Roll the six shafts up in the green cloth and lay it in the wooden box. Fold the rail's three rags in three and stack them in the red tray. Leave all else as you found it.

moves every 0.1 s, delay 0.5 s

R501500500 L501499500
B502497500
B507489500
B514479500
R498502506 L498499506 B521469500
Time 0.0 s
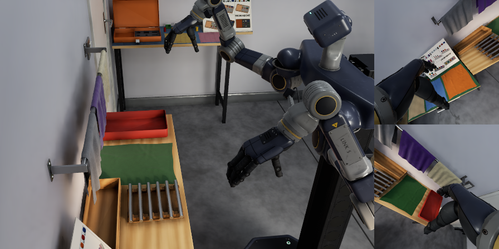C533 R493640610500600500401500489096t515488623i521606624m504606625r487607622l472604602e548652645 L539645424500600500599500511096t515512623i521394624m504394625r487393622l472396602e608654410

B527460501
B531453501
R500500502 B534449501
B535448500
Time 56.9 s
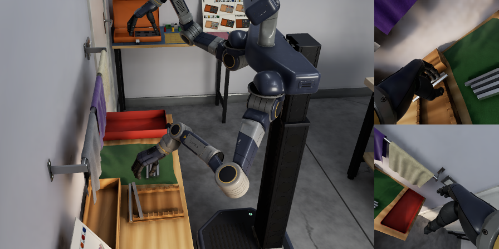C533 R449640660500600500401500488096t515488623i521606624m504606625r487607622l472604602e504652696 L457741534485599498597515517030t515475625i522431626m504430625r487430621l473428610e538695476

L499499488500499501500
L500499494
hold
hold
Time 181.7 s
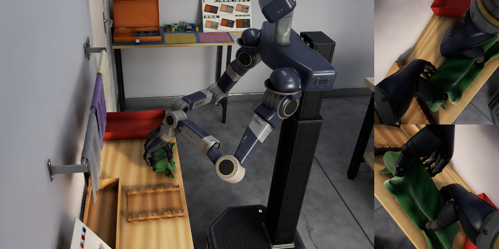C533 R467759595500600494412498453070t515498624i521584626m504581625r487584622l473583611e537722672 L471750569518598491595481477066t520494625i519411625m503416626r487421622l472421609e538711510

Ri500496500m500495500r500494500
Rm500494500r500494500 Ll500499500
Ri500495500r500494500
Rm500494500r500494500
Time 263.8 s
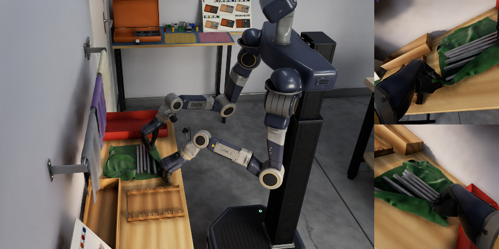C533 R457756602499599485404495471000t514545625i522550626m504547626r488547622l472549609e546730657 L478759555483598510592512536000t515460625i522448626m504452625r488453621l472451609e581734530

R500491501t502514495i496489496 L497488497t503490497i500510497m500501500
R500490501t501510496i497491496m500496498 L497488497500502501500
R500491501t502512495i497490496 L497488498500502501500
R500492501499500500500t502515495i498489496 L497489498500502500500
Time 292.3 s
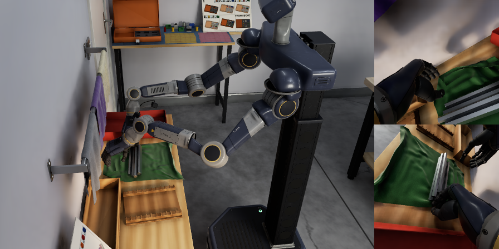C533 R440758614506599515485516402004t515538624i521557626m504556625r487557621l473559609e510704658 L426743562493599515599505511040t515481625i521426626m504426626r488425622l472423609e525704519

R497484498497510500500 L523502487497500500500
R496484498497512499500 L521504490498500500500
R496486498497514499500 L519505493498500499500
R496489498497514500500 L518507495498500499500
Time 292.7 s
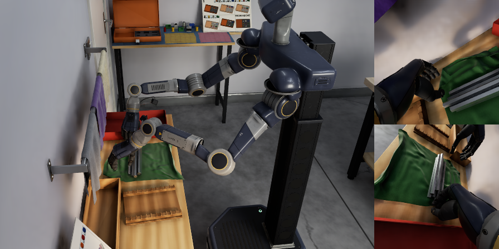C533 R439754616506599511482512402004t515538624i521557625m504556625r487557621l473559609e510704661 L436744555494599510599505511040t515481625i521426626m504426626r488425622l472423609e534709512

R496492498497513500500 L516509496498500499500e512506496
R495495497497513500500 L513509497
R494497496497513501500 L509509498499500500500
R494498495497513501500 L506510499
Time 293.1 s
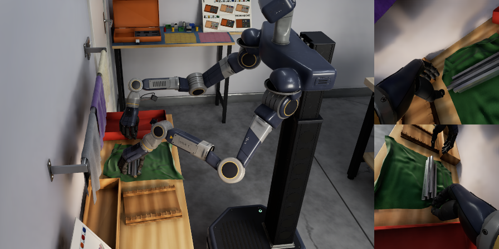C533 R437748615508600505466508406004t515538624i521556626m504556625r487557621l473559609e511705662 L445745550494600506599506511040t515481625i521426626m504426626r488425622l472423609e542714510

R493499495498514500500 L503510500
R492498494498515500500 L501510500
R492498494498515501500 L501510500
R492499494497515501500 L501508500
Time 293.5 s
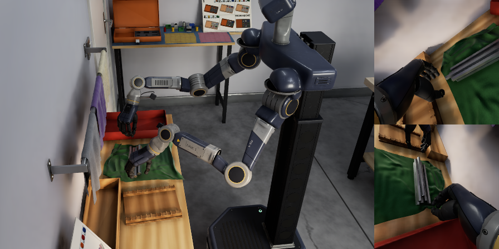C533 R435745614509600499448504415003t515538624i521556626m504556625r487557621l473559609e513707663 L451749549495600504599505511040t515481625i521426626m504426626r488425622l472423609e547717509

R492499494497515501500 L501505501
R492498494498515501500e499500497 L501502504
R492498494498515500500e498499497 L501500508
R492499494498514500500 L500499511
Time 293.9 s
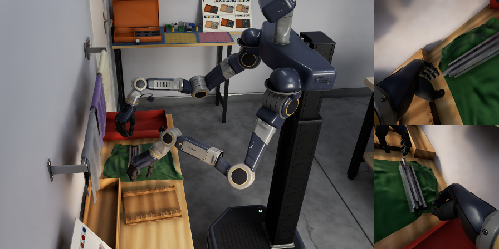C533 R431744611508600494430501428003t515538624i521556626m504556625r487557621l473559609e515709661 L452754548495600503599505511040t515481625i521426626m504426626r488425622l472423609e549719510

R493500494499513501500 L499499513
R494499495499513501500 L500499511
R496499495499512501500 L500498508
R496500496499512501500 L500494503
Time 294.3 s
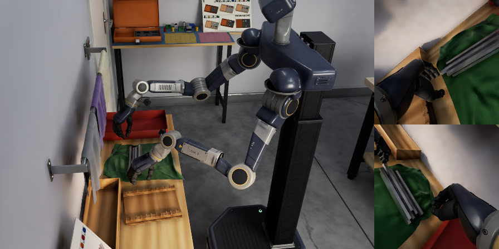C533 R427744608505599489416498446003t515538624i521556626m504556625r487557621l473559609e515710660 L452756550495600503599505511040t515481625i521426626m504426626r488425622l472423609e548719511

R496501497499512501500 L500490498
R497502497499512500500 L498487495
R497503496500512500500 L496486495e491492494
R497504497500512501500 L493487499
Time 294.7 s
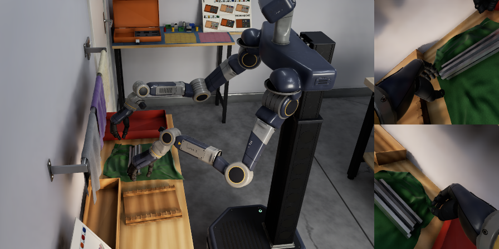C533 R423744606502599486407497464003t515538624i521556626m504556625r487557621l473559609e515710657 L452756554495600503599505511040t515481625i521426626m504426626r488425622l472423609e546719513

R497505497500511501500 L488489503501500500500
R498505498499509501500 L483492507503500500500
R498503498499508501500 L479492510503500501500
R499502499500506500500 L476493511503500501500
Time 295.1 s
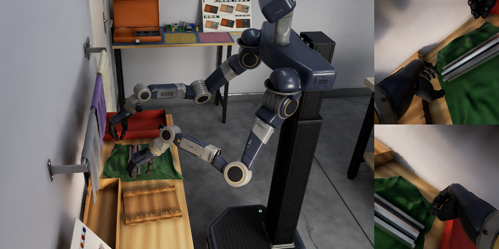C533 R421745604499599484402496482004t515538624i521556626m504556625r487557621l473559609e515711654 L451752554495600503599505511040t515481625i521426626m504426626r488425622l472423609e544717511

R500501499500503500500 L474494512504500501500
R501501499500502500500 L475495511504500501500
L477496509503500501500
L479499507502500501500
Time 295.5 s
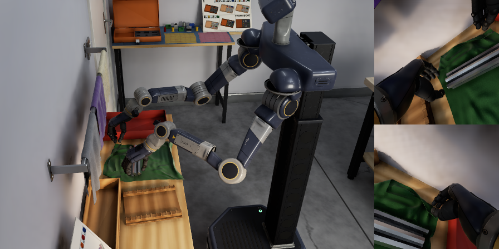C533 R419747603495599484400495497004t515538624i521556626m504556625r487557621l473559609e515712652 L444748555495600506599505511040t515481625i521426626m504426626r488425622l472423609e537713513

L480502506502500501500
L481504506
L481505505501500500500
L482506505501500500500
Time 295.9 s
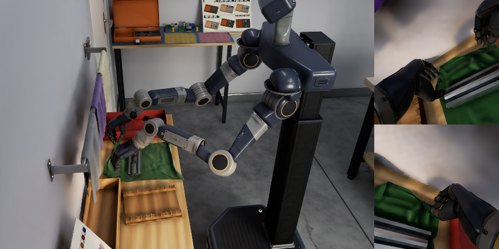C533 R419748602494599484400495503004t515538624i521556626m504556625r487557621l473559609e515712651 L433746560494599511599505511040t515481625i521426626m504426626r488425622l472423609e528707517

L484505504501500501500
L489504502501500501500
L494503501
hold
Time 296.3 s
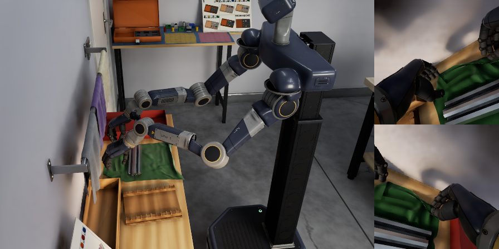C533 R419748602494599484400495503004t515538624i521556626m504556625r487557621l473559609e515712651 L423747563494599513599505511040t515481625i521426626m504426626r488425622l472423609e522702523

L501499501
hold
hold
hold
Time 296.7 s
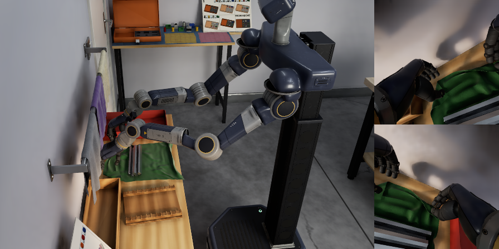C533 R419748602494599484400495503004t515538624i521556626m504556625r487557621l473559609e515712651 L417750564494599515599504511040t515481625i521426626m504426626r488425622l472423609e519699528

R501500502500498503500t500495500i500504500m500504500r500504500l500504500 L500501500500503500500t500495500i500505500m500505500r500504500l500505500
R501502505500495506500t500487500i500513500m500512500r500509500l500510500 L499502500500505501500t500494499i500503499m500501499r500505500
R502504507500493509500t500485500i500514500m500515500r500514500l501510500 L499504501500508501500t501488498i500505499m500503499
R501505508500492511500i500511500r500512500l501509500 L499507501500509500500t500497500i500502500m500501500
R501506507500493510500l500507500 L498507501500508500500t500495499i500504500m500503500
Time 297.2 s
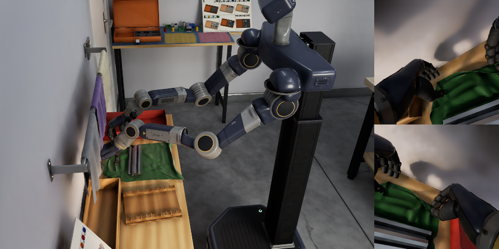C533 R419748602494599484400495503004t515538624i521556626m504556625r487557621l473559609e515712651 L416750564494599515599505511040t515481625i521426626m504426626r488425622l472423609e519699528

R501506506500495507500t500498500 L499507501500507501500t499504501i500500501
R501506503500498504500 L500506501i500499500m500501500
R501507501500499502500 L502507500501501500500
R501508501500500501500 L502506500
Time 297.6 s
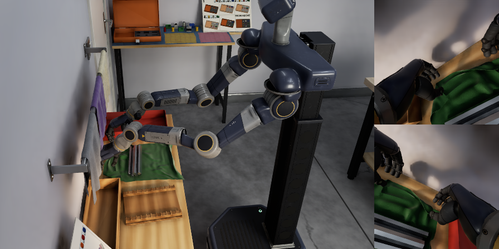C533 R418750605484597483402482493032t515524624i521570626m504571625r487570621l473570610e521716655 L415752565495599515600505500027t516472624i521431625m504429625r488430621l472428609e518698529

R501507501500500501500 L502507500500500500500
R501507500 L502506500
R501507501500500501500 L502505500
R501505500 L502504500
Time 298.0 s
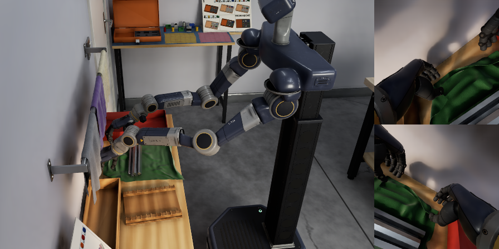C533 R418753606478596482404475488035t515522624i521572626m504572625r487573621l473574610e524719656 L414756565495599516600506494029t515475625i521431625m504431625r488430621l472428609e517698531

R501503500 L502502500
L502502500
hold
hold
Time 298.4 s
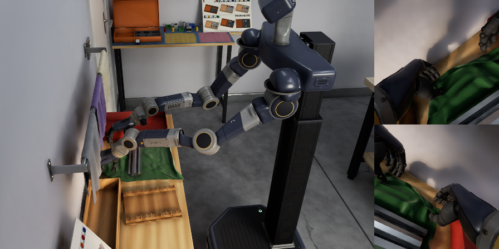C533 R418756607477596482404475488035t515522624i521572626m504572625r487573621l473574610e525719656 L414758565496599516600506494030t515475625i521431625m504431625r488430621l472428609e517698532

R501500500500500498500t500505500i500494500m500495500r500496500l500496500 Lt501494500i500504500m500504500r500505500l500505500
R500500500500500496500
R500501500500500496500t500505500i500494500m500495500r500496500l500496500 Lt501494500i500504500m500504500r500505500l500505500
R500501499500500496500t500504500i500494500m500495500r500496500l500495500e491492501 Lt500495500i500505500m500504500r500505500l500505500
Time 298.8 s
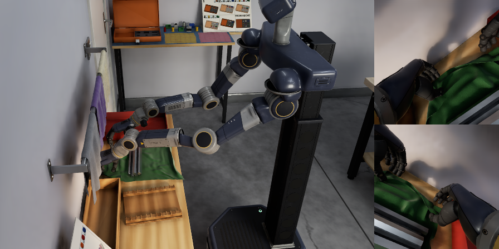C533 R418757607476595482404474488035t515522624i521572626m504572625r487573621l473574610e525720656 L414759565495599516600506494030t514476625i521431625m504431625r488430621l472428609e517698533

Rt500504500i500494500m500495500r500496500l500495500 Lt500495500m500504500r500505500l500505500
Rt500504500i500494500m500495500r500496500l500494500 Lt500495499i500505500m500504500r500505500l500505500
Rt500504500i500494500m500495500r500496500l500494500 Lt500494499i500505500m500504500r500505500l500505500
Rt500504500i500494500m500495500r500496500l500494500 Li500505500m500504500r500505500l500505500
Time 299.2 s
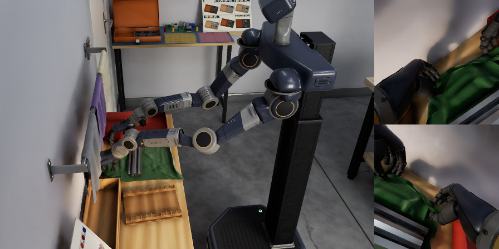C533 R418758607481596482403478489025t515526624i521566626m504567625r487569621l473570610e523719656 L414759565496599516600506494021t515471625i521435625m504435625r488435622l472433609e517697533

R501500500t500504500i500494500m500495500r500496500l500494500 Li500505500m500504500r500505500l500505500
Rt500504500i500493499m500495500r500496500l500494500 Lt499496500i500505500m500504500r500505500l500505500
Rt500504500i500493499m500495500r500496500l500494500 Li500505500m500504501r500505500l500505500
Rt500504500i500494499m500495500r500496500l500494499 Lt500496500i500506500m500504501r500505500l500505500
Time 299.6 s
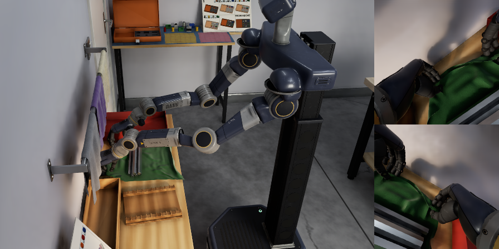C533 R418758607483597482403480489014t515531624i521559626m504561625r487564621l472563610e522717656 L414759565496599516600506494011t516466624i521441625m504440625r488441622l472439609e517697533

Rt500505500m500495500r500496500l500494499 Lt500495500i500506499m500504500r500505500l500505500
Rt500506500m500494500r500496500l500495500 Lt500495500i500505499m500504500
Rt500507500i499497499m500494500r500496500 Lt500493499m500504500
Rt500508499r500495500 Lt500497499m500504500
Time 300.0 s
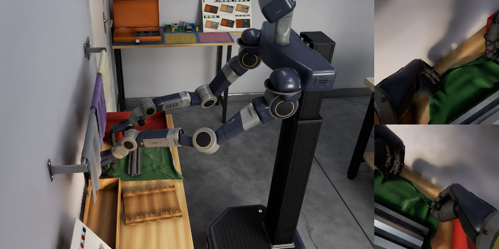C533 R418758607483597482403480488002t515536624i522551626m504555626r487559621l472556610e522717656 L414759565495599516600506494002t515462625i521447626m504445625r488448622l472446609e517697533

Rt500508497i499494498m500498498r500493500 Lt500493498i499505499m500500499
R501498500t501513495i499491497m501496497 L504500499t501488496i499507497m500501499
R502496500501499499500t502518493i498489496m501495497 L505497498500499500500t501482494i498510496m500502498
R502492500t502519493 L506493498500499501500t501482494i498511496m500504499e503503489
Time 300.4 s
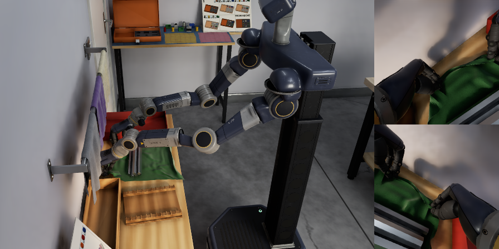C533 R418758607483597482403480488000t515537626i522550626m504549626r487554621l472549610e522717656 L414759565495599516600506494000t515461626i522449626m504450625r487452622l472450609e517697533

R503489500500498500500 L508489499500499502500e504504486
R504487500500497500500i499489496 L509486499500499502500t502483494
R505487501500497499500 L510485499500499502500m501504498
R504487501500497499500 L509486500500499502500
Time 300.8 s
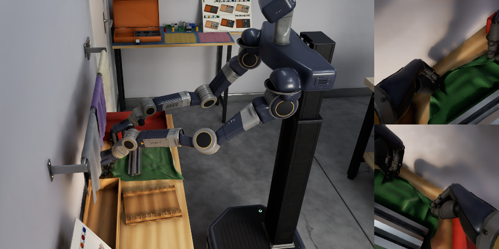C533 R418758607483597482403481488000t515538625i521550625m504549626r487547621l472549609e522717656 L415759565495599516600506494000t515459625i522449626m504450625r488453622l472451609e518698532

R503489500 L508487500501499502500
R502492500500499500500 L506490499
R502494500500499500500 L504494499500499500500
hold
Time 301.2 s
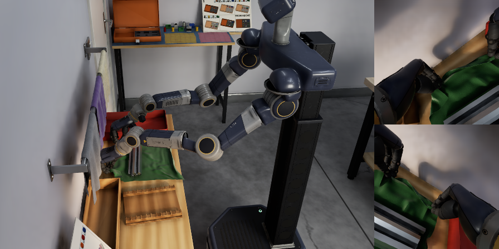C533 R419753607484597482403481485000t514538625i520550625m504549626r487547621l472549609e522717657 L417754565492598516600508496000t514459625i521449626m504450626r488453622l472451609e520700527

hold
R501499500
hold
hold
